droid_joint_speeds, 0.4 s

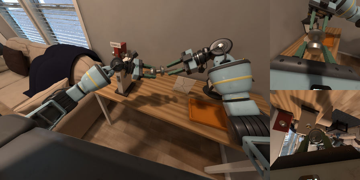R joints 81 13 -26 68 -98 92 104, 609 -64 300, 4 80 -60, -90 -22 -36, 42. L joints 74 29 -50 88 -78 44 -61, 596 22 276, 29 -92 -25, -93 -21 -31, 54. Torso joints 474. Base. Camera 145 19 577, 68 17 -71, 24 -97 0

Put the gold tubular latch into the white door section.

[0.04, 0.07, 0.04, 0.02, 0.06, 0.08, 0.01, 0.62, 0.00, 0.00, 0.00, 0.00, 0.00, 0.00, 0.00, 0.60, 0.000, 0.000, 0.000, 0.000]
